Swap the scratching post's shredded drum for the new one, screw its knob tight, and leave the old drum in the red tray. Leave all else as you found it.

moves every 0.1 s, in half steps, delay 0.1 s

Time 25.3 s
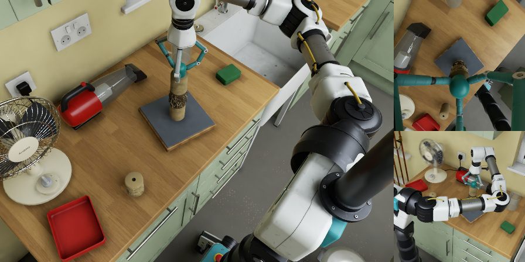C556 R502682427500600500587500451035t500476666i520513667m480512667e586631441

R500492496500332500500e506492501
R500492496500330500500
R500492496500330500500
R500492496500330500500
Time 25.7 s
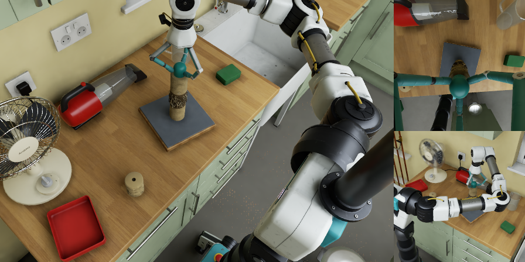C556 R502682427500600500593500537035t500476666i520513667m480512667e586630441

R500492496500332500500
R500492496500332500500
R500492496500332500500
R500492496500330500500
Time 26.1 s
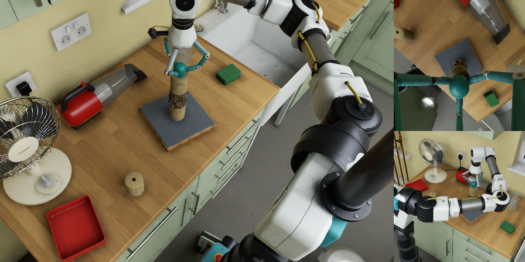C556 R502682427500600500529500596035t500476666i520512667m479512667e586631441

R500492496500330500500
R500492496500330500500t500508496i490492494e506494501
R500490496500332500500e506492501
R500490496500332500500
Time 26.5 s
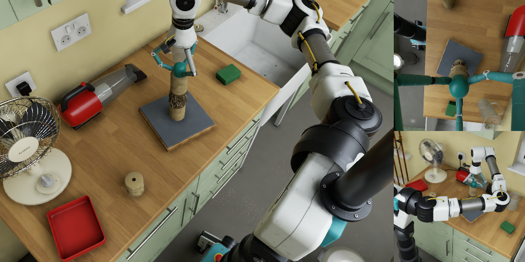C556 R502682427500600500444500583035t500476666i520512667m479512667e587631441

R500490496500340500500
R500492496500380500500
hold
hold
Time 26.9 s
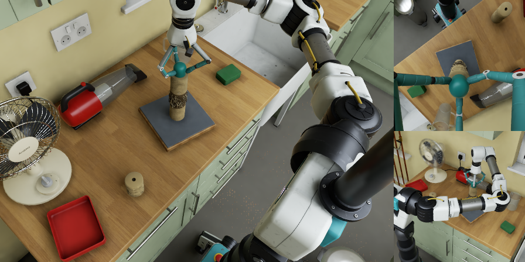C556 R501682427500600500402500519035t500475666i521512667m480512667e587630441

hold
hold
hold
R500496496
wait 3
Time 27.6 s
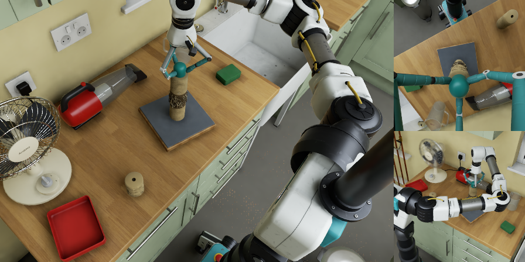C556 R501682427500600500401500512035t500475666i521512667m480512667e587630441

R502494496500508500500t500508497i492493495m509495496
R502492496500524500500t500503498i496497498m504498498
R502492496500564500500t500499500i500501500m500500501
R502492496501608498500t500499500i500501500m499500500
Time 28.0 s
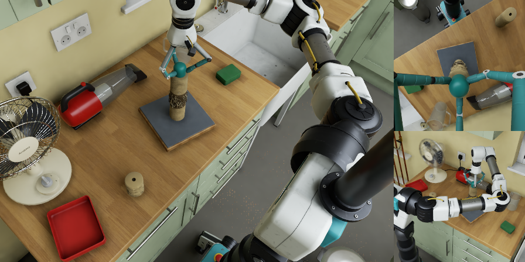C556 R501682427499600500402500518036t500475667i522511667m480512667e587630441

R502494496501642498500t500499500i501501500m498500500
R502496496501660498500t500498500i502501500m498500499
R502500496500666500500t500496502i503502499m497501499
R502500496502668501500
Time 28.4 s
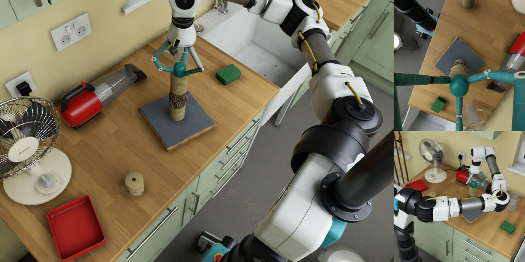C556 R502681427500600500437500578041t500472667i523513667m477513667e586630441

R502500496502668501500t500499500i502501500m498502500
R500498496500668500500i501501501e506498501
R500498496500668500500t500500499m499501501
R499498497500670500500
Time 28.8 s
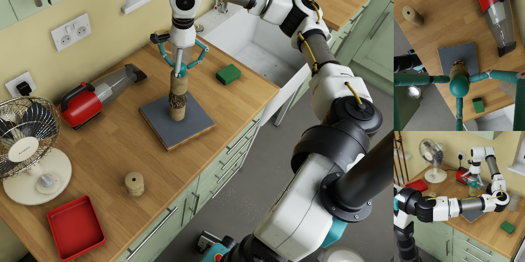C556 R502682427500600500521500598046t500471667i526515667m475515667e586631441

R501500498500670500500
R502500496500670500500
R500500496500668500500
R500498496502668501500
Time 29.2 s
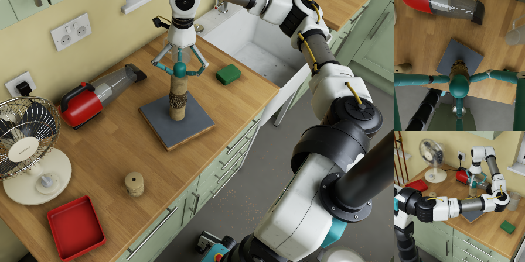C556 R502682427500600500590500544047t500470667i526515668m474515668e586631441

R500496496502668501500
R500496496500668500500e506496501
R502496496500668500500
R501498498500670500500
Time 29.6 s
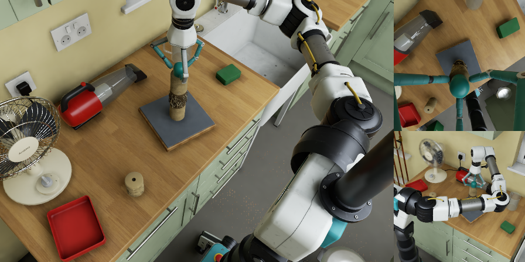C556 R502682427500600500591500458047t500470667i526515668m474515668e586631441

R501498498500670500500
R499498497500670500500
R500498496500668500500
R500498496500668500500
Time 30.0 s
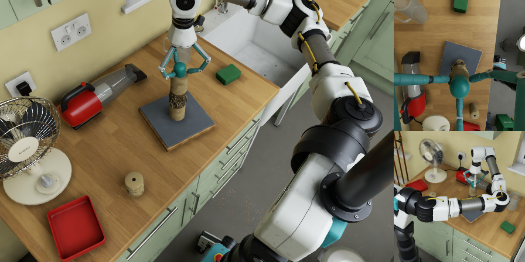C556 R502682427500600500524500403047t500470667i526515668m474515668e587631441

R500498496500668500500
R500498496500668500500
R502498496500668500500
R502498496500660500500
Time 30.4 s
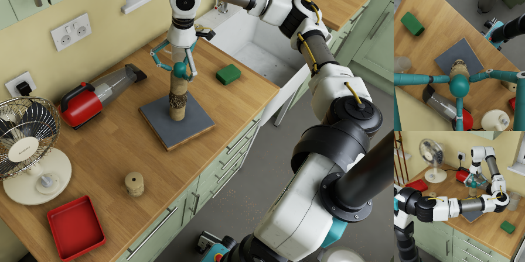C556 R502682427500600500440500420047t500470667i526515668m474515668e586632441

R502496496500620500500e506498501
R501496498500572500500
R499496497
hold
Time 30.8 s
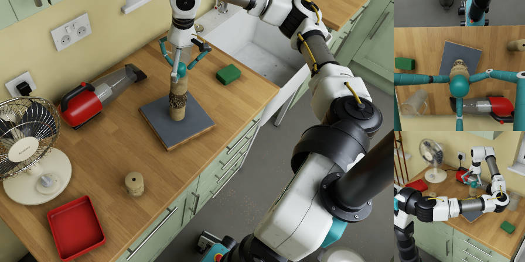C556 R502682427500600500405500470047t500470667i526515668m474515668e586632441

hold
hold
R502498496500490500500t500503500i498499500m502498500
R502498496500476500500t500508500i493496500m507495500
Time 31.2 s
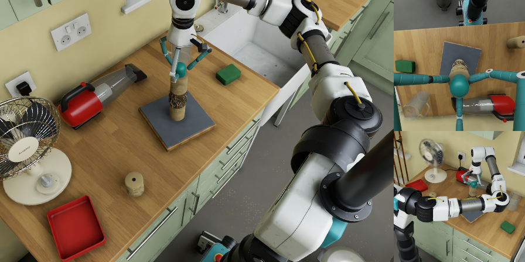C556 R502682427500600500404500472047t500470667i526515668m474515668e586632441

R502496496500434500500t500512500i490494500m510494500
R500496496500392500500t500502499i497498499m503498499
R500496496500356500500t500505496i493495495m507497495
R500498496500340500500t500509493i489492492m512494492
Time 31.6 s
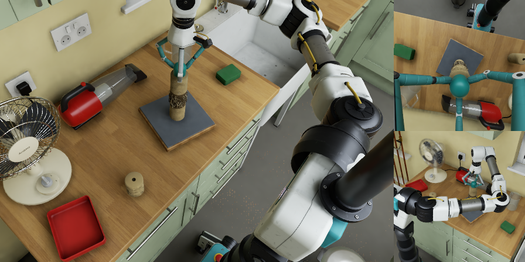C556 R502682427500600500420500441037t500475668i521513668m478512668e586632441

R500496496500334500500t500510494i488492493m513494493
R500494496502332501500i489493494m512494494
R500494496502332501500t500509496
R500492496502330501500
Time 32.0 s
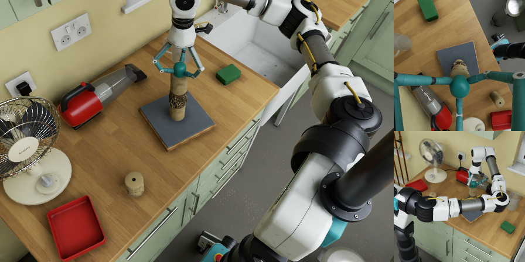C556 R502682427500600500494500400035t500477666i521513667m479512667e586632441

R502492496500330500500e506494501
R502492496500330500500e506490501
R502492496500332500500
R502492496502332501500
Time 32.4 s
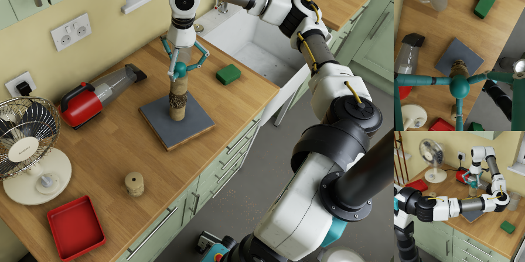C556 R502682427500600500574499433035t500477666i521513667m479512667e586632441

R502492496502332501500
R502492496500330500500
R502492496500330500500
R500492496500330500500
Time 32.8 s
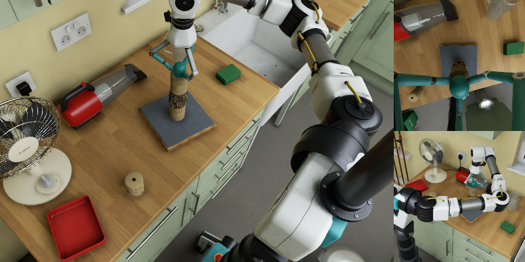C556 R502682427500600500599500515035t500476666i520513667m479512667e586631441

R500492496500332500500
R500492496500332500500
R500492496500332500500
R501492498500330500500
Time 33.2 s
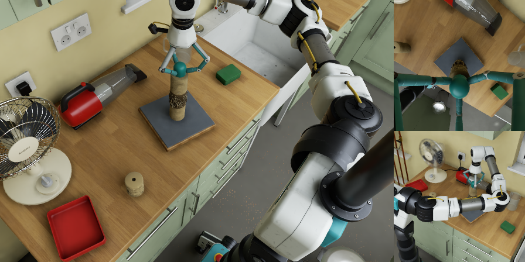C556 R502682427500600501550499587035t500476666i520513667m479512667e586631441

R501492498500330500500
R502492496500330500500e506492501
R500490496500330500500i490492494
R500490496500332500500
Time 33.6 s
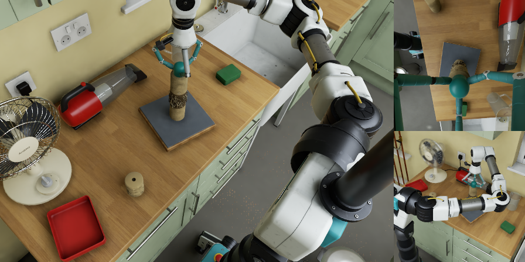C556 R502682427500600501463499593035t500476666i521512667m479512667e587631441

R500490496500332500500
R500490496500340500500
R500490496500380500500
R500492496501428498500
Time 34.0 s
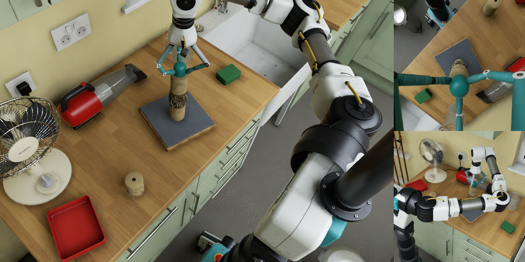C556 R502682427499600500405499532035t500476667i521512667m479512667e587630441

hold
hold
hold
hold
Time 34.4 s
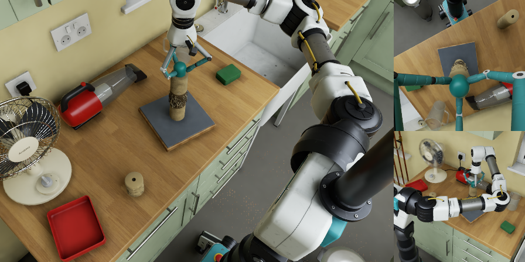C556 R502682427500600500401500511035t500476667i521512667m479512667e587630441

R500496496
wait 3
R500494496500508500500t500508496i491494495m509495495
R500492496500524500500t500503498i496497498m504498498
R500490496500566500500t500499500i500500501m500500501
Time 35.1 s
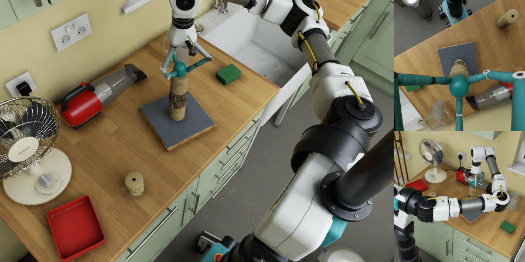C556 R502682427500600500401500513035t500476667i521512667m479512667e586630441

R500492496500610500500t500499500i501501500m499500500
R502494496500644500500t500499500m498501500
R502498496500660500500t500499500i502502499m498501499
R502500496500666500500t500496501i503502500m497501499
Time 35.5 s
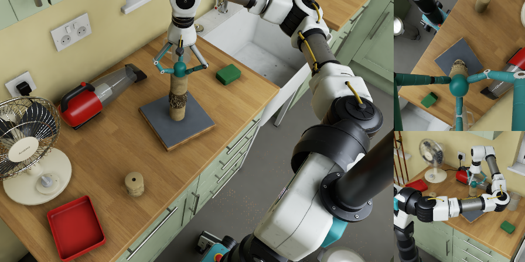C556 R502681427500600500422500563040t500474667i523512667m477513668e586630441

R502500496500668500500
R500500496500668500500t500498500i502501500m498501500
R500498496500668500500i501501500e506500501
R500500496500668500500
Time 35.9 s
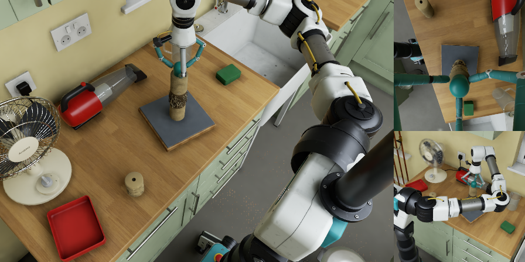C556 R502681427500600500499500600046t500470667i526514667m475514667e586631441

R501498498500670500500t500499500
R501498498500670500500
R501498498500670500500
R502498496500668500500
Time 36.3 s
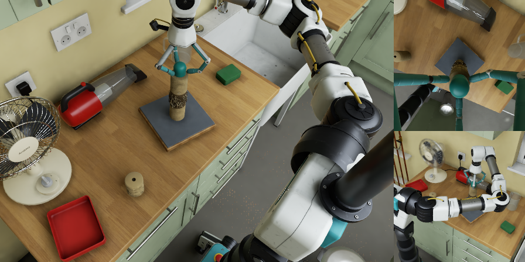C556 R502682427500600500578500563047t500470667i526515667m474514667e586631441

R500500496500668500500
R500498496501668498500
R500498496501670498500e506500501
R500498496501670498500
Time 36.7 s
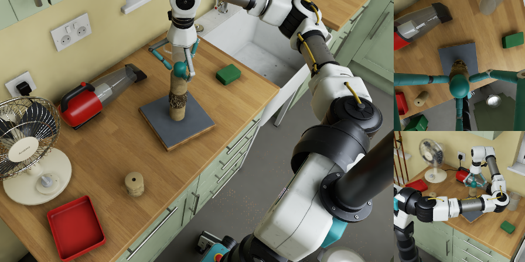C556 R502682427500600500598500479047t500470667i526515667m474514667e586632441

R502498496502670501500
R502498496502668501500
R501498498500668500500e508486502
R499496497500668500500
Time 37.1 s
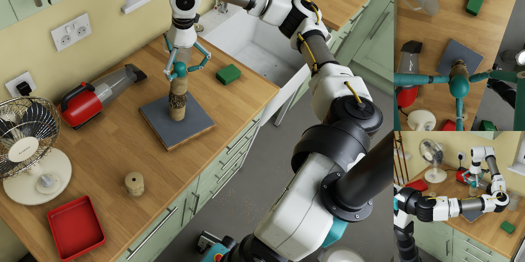C556 R502682427500600500545500411047t500470667i526515667m474514667e586632441

R499496497500670500500e508482502
R500496496500670500500
R502496496500670500500
R502498496500668500500
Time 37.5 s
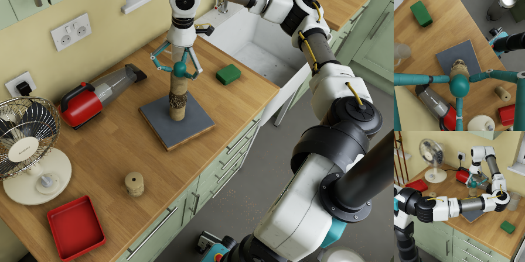C556 R502682427500600500458500409047t500470667i526515667m474514667e587630441

R502498496500660500500
R500498496500618500500
R500498496500570500500
hold
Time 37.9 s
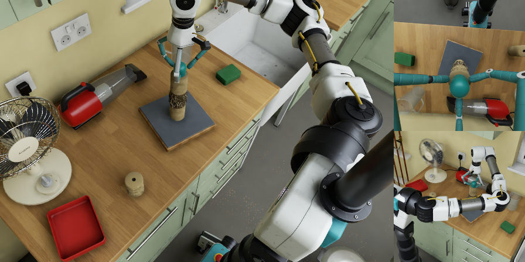C556 R502682427500600500406500465047t500470667i526515667m474514667e587630441

hold
hold
hold
R502496496500492500500t500503500i498499500m502499500
